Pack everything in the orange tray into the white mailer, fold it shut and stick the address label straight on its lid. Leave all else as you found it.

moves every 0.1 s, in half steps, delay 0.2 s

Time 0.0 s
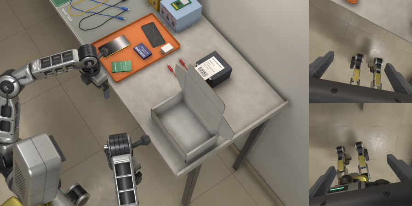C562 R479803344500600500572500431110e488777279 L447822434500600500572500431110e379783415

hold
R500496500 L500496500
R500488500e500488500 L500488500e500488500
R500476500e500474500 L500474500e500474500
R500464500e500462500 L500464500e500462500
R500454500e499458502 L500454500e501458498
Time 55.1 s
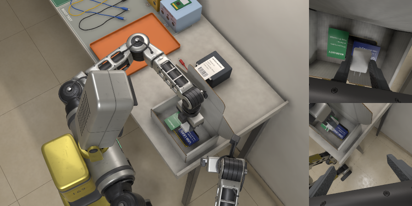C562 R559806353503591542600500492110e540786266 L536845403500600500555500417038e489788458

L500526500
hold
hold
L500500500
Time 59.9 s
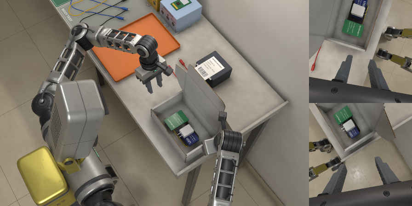C562 R557806369492595529596499529061e541780292 L507813432512598482421499439036e439784467

R548498554489476495488 L563476567504506501500
R550498555489476495500 L565478565504506501500
R544498549491476496500 L561478560504506501500
R528500531495486497500 L538486537
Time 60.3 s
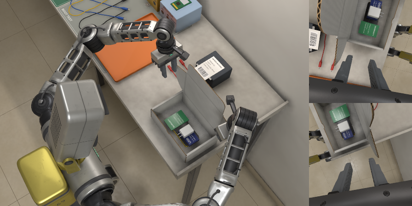C562 R566806380490597520589500545036e541777308 L519808445511598484419499442036e447781462

L514494512
hold
L500498500
R500500500500500500500
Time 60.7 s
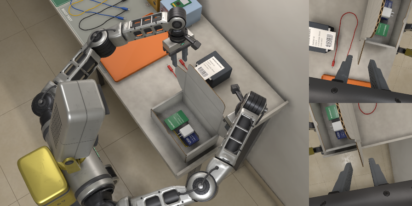C562 R572806387490598514583501555036e539775322 L527806453509598485417499444036e455778455

hold
R500498500 L503500499
hold
hold
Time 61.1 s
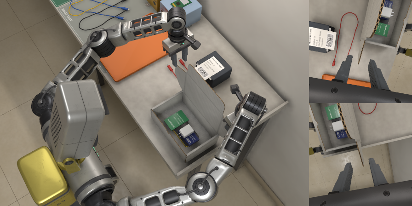C562 R572806386490598514583500555036e539775322 L527805453510598485417500444036e455778455

hold
R499528504 L501528498
R496556509500498500492 L502554494499500502493
R495566511 L504564493
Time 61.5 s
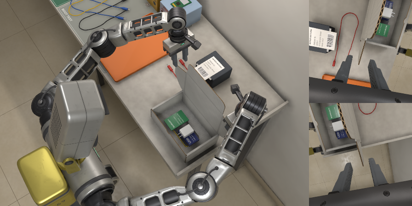C562 R572806387490598515583500555036e539776322 L528806453510598485417500444036e455779456

R494556508 L506556492
R495534504e504510493 L502534494e496512507
R499512502
hold
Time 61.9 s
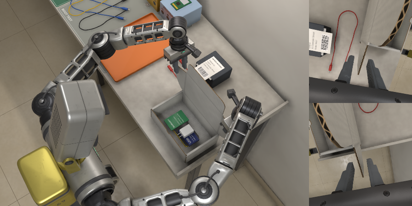C562 R571818388490598514583500556028e541782320 L529817451509598485417499444029e455785458

R500500500500500500472 L500500500500500500472
R500500500
hold
hold
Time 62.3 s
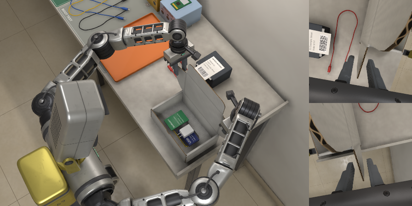C562 R571819389490598514583500556006e541782320 L529819451509598485417499444009e454785458

hold
hold
R495500497500516500500 L495500497500484500500
R490500493500532500500 L491500492500468500500
R487500494500538500500 L490500491500460500500
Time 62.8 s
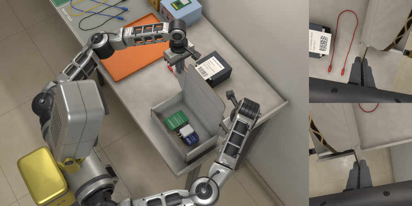C562 R571819389490598514583500556002e541782320 L529819451509598485417500444002e454785458

R489500495500540500500 L492500490499460502500
R488500497500540500500 L492500490499462502500
R488500497500540500500 L492500490499462502500
R487500498499540502500 L493500488499460502500
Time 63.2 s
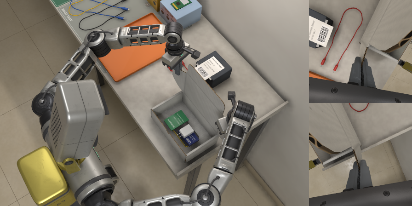C562 R568819387495598517595500532002e542782315 L527819449513598489435500424002e451785461

R488500499499540502500e498490489 L493500488501460503500e492490504
R487500501500540500500 L495500487502460501500
R487500501500540500500 L496500488500460500500
R487500501500538500500 L499500487499460502500
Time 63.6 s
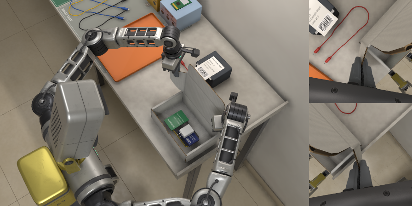C562 R566819387499598517600500503002e542781311 L525819447516598493459500409002e448785462

R488500504500538500500 L499500487499462502500
R488500504500540500500 L497500486499462502500
R488500504500540500500 L499500487499460502500
R489500505500540500500 L502500487500460500500
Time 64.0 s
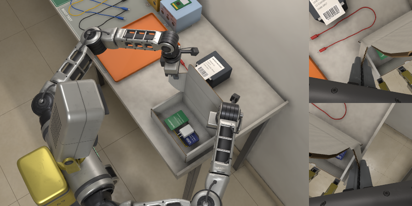C562 R563819387504598517597500474002e542780310 L525819444517598498487500401002e448784462

R488500507500540500500e496486507 L502500487500460500500
R490500508500540500500 L502500487499462502500e511488491
R490500508500538500500 L503500488500462500500e508486491
R488500507501538498500 L502502487501460498500
